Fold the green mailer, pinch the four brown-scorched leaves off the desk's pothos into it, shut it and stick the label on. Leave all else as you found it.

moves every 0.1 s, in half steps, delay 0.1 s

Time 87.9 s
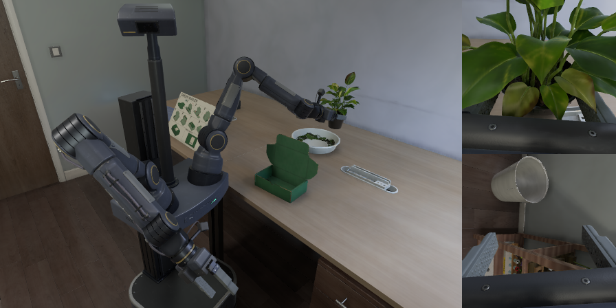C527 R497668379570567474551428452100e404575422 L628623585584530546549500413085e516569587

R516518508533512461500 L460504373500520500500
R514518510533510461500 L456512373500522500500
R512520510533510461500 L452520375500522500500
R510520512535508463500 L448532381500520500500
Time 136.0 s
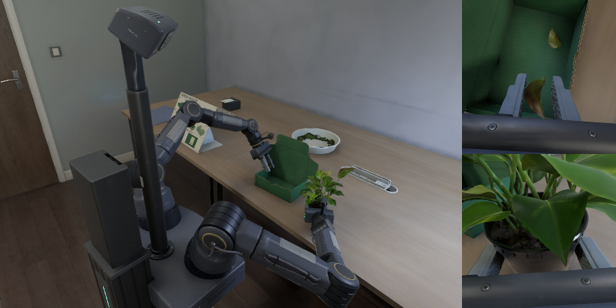C527 R594701516516524596599499483074e570667385 L549687568542585470439502420029e456609553

L490538510
L498536498
L498532496
L500530498
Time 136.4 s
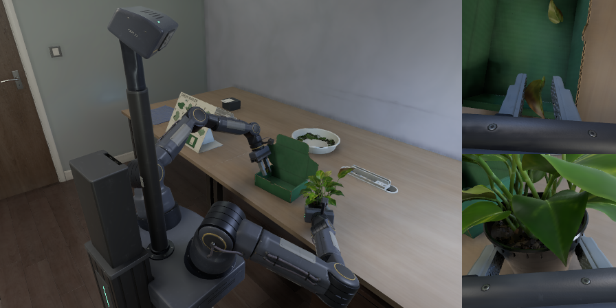C527 R594701516516524596599499483074e570667385 L547695570535588469435500424029e461615553

L500528498
L498518498
L498506500
hold
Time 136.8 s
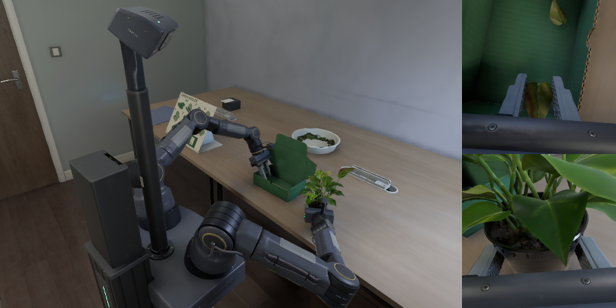C527 R594701516516524596599499483074e570667385 L547700570535588470435500424029e462618553

hold
L500474496500500500504
L502452492
L498442488500502500500e490470496
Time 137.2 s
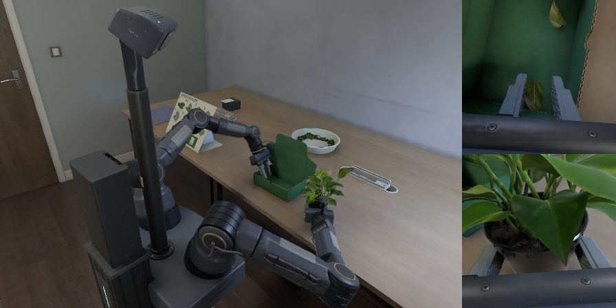C527 R594701516516524596599499483074e570667385 L547696570535588470435500424029e462617553

L488454482502506502500
L470472475506512504500
L459496471506516506500
L464520477504514506500
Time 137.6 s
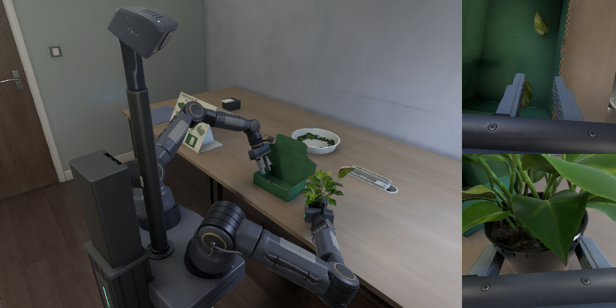C527 R594701516516524596599499484074e570667385 L545689566532590470431500427033e459609552

L476538486502508504500
L490538492
L496528498
L498522500
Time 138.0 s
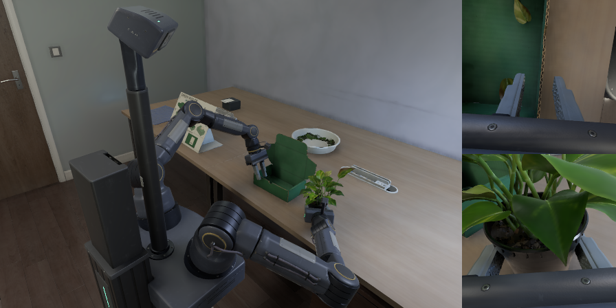C527 R594701516516524596599499484074e570667385 L540696562528591470427500432033e458608552

L498522502500500500497
L500520502
L500516502
L500516502
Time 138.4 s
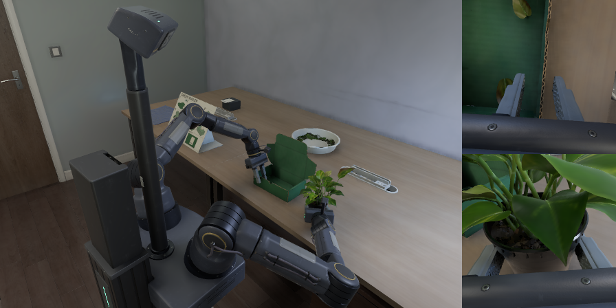C527 R594701516516524596599499484074e570667385 L540700563528591470427500432033e459611553

L502516504502500500497
L500510502502500500497
L500502500500500500524
L504498504
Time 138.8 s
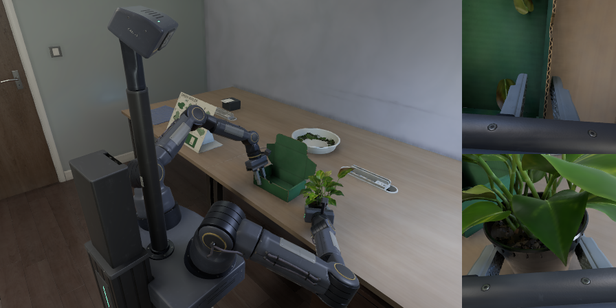C527 R594701516516524596599499484074e570667385 L540703563527592470427500432027e460613553

L508498508
L506498506
hold
hold
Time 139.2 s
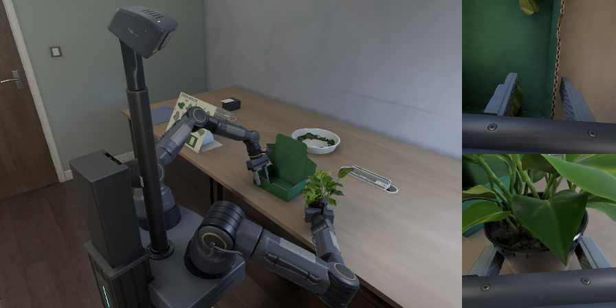C527 R594701516516524596599499484074e570667385 L541703564527591470427500432050e461615553

hold
L498468500
L500440502500500500497
L500430512504500502500e496472492
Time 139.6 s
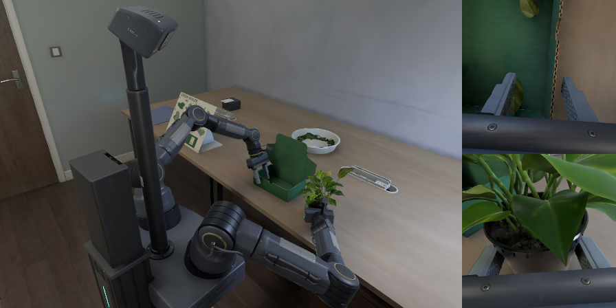C527 R594701516516524596599499484074e570667385 L542698565528591470427500432054e461613553

L500442526510500508500
L503462546516500514497
L507484560522500520500
L505506554520500518500
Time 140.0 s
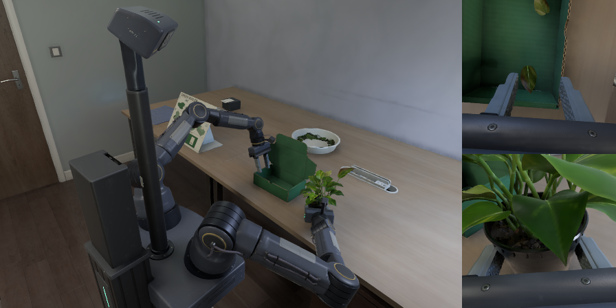C527 R594701516516524596599499484074e570667385 L542688572520596479427500432049e463608550

L501520534514500512500
L498522520508500506500
L498518506
L498516500500500500497
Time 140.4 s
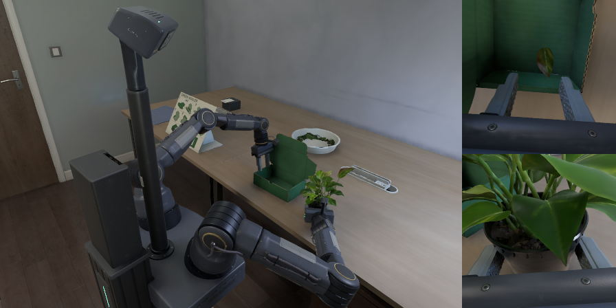C527 R594701516516524596599499483074e570667385 L543692579512598487427500432049e471614547

L498516500
L498522500
L498530500
hold
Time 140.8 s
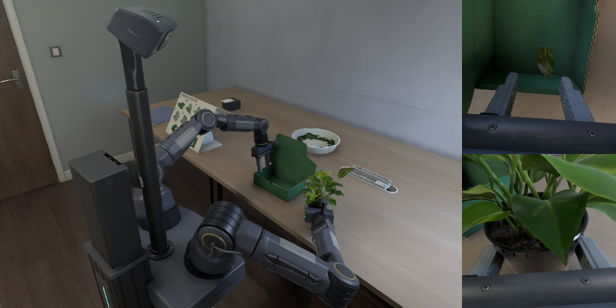C527 R594701516516524596599499484074e570667386 L543693579512598487427500432048e472615547

L496524502
L496500502
L496476502
L498472500
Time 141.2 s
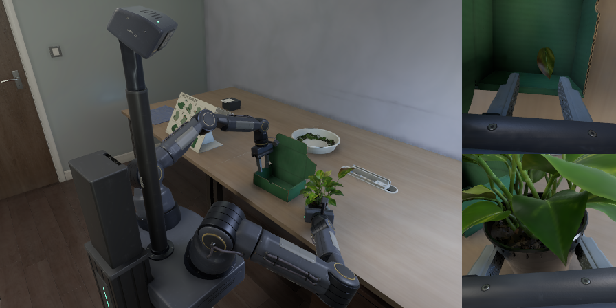C527 R594701516516524596599499484074e570667386 L543693579512598487427500432046e472616546

L498480498
hold
L498498500
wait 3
L496498502
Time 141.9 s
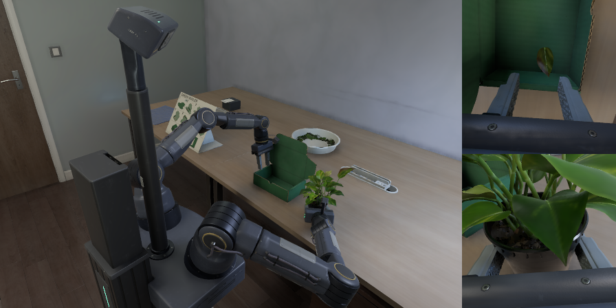C527 R594701516516524596599499484074e570667385 L543689579512598487427500432046e471613546

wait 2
L498500500
hold
L502486478500498496497
L509464440496492490497
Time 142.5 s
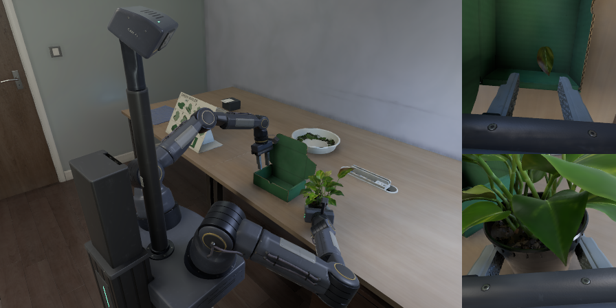C527 R594701516516524596599499484074e570667385 L543689579512598487427500432046e471613546

L516458416492484480500
L518476416489476470500e442440503
L515490420487472466497e440454509
L513496424485470464500
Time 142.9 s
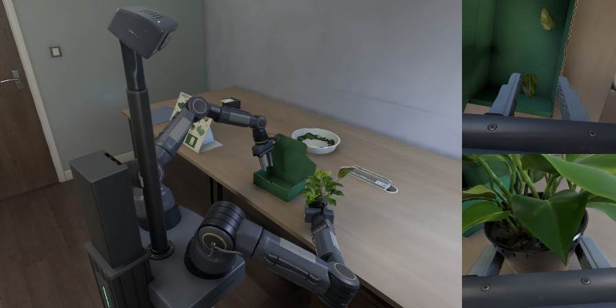C527 R594701516516524596599499484074e570667386 L546683564528595485436507424043e462599545

L515498424485468462497
L513498426485468464500
L513496430487470464497
L513496428487470462500
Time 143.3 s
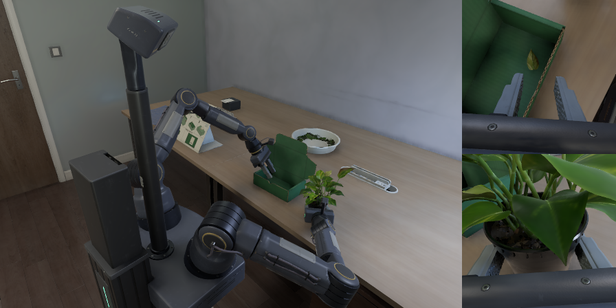C527 R594701516516524596599499484074e570667386 L550682547555582485458512410037e452592546

L513496430487470464497
L513496432487470464500
L513494432487470462500
L511494434487470462500e530540513
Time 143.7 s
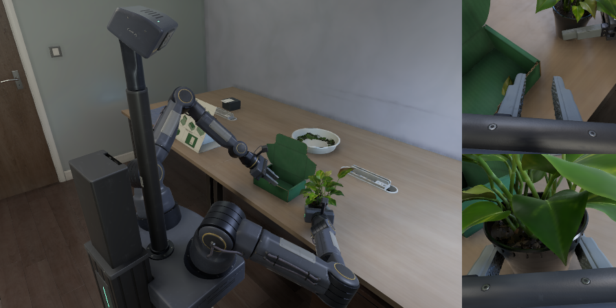C527 R594701516516524596599499484074e570667386 L553682532578562493483511402031e451592546

L509494434487470464500e546550509
L509494434487470464500e560562505
L511492432487468462500e574580499
L511492434487468462500e582592490
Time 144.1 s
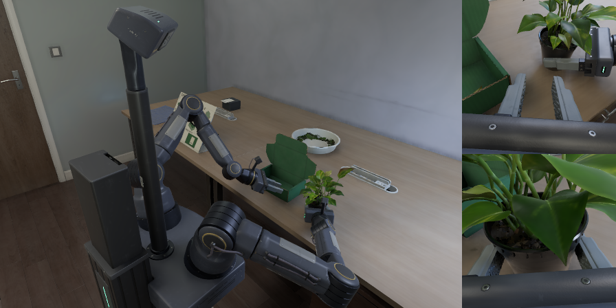C527 R594701516516524596599499484074e570667386 L556681517592539508507502400031e460602548

L523496448489472466500e582590478
L547498467491476470500e575580469
L548500485494484480500
L526500492
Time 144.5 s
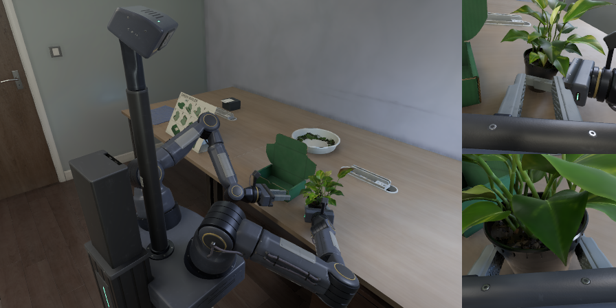C527 R594701516516524596599499484074e570667386 L562680506595517525527489404031e477621544

hold
L496498502500500500500
hold
L516498506
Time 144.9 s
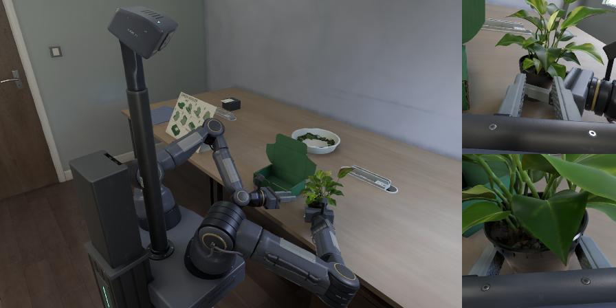C527 R594701516516524596599499484074e570667386 L565681505595514528530487405031e480624542

L548500515
L564504517
L564508517
L550508515
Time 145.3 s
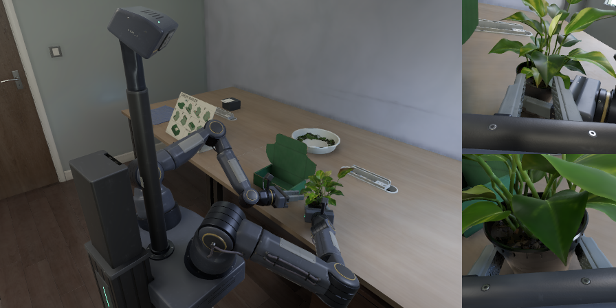C527 R594701516516524596599499484074e570667386 L576682508595514528530487405031e482625541

L534506511
L518504506
R494506502
L506500506500500500497
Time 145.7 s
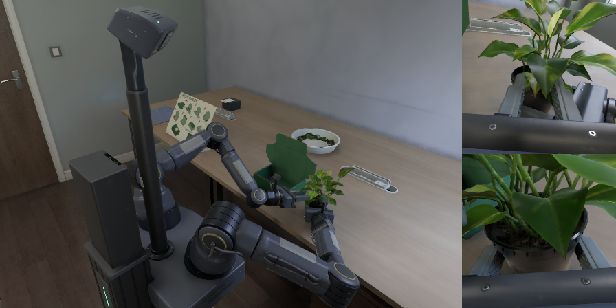C527 R594701516516524596599501483074e571667386 L582683509595514528529486405031e484628539

hold
L504498506500500498497
L504500506502500498497e504494494
L504498504502500500497e506494492
